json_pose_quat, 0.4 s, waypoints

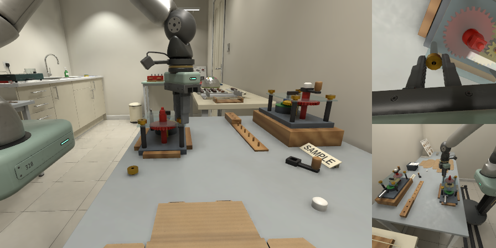R 468 100 900, 0 0 -100, -47 88 0, 24. Base. Camera 451 -409 1029, 5 96 -28, 100 -6 -1
{"arm": {"position": [0.468, 0.100, 0.900], "rotation": [0.002, 0.240, -0.971, -0.001], "gripper": 0.024}, "base": [0.000, 0.000, 0.000]}

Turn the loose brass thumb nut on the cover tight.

{"arm": {"position": [0.469, 0.099, 0.899], "rotation": [0.002, 0.544, -0.839, 0.000], "gripper": 0.034}}
